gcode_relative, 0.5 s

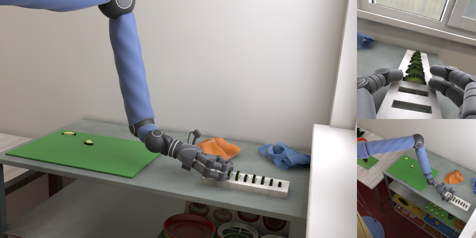R -203 -1071 43, -76 -61 -22, -65 75 16, 49, tips 0 -37 160, 15 35 161, -15 35 161. Base. Camera -1106 -301 515, 82 -51 -26, -52 -85 5

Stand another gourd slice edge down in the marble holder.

G91 G1 X30.1 Y16.8 Z29.0 A3.9 B-5.5 C-0.3 S57.1
M100 (thumb) 0.0 -3.8 6.4
M100 (index) 0.0 3.6 6.9
M100 (middle) 0.0 4.0 5.8
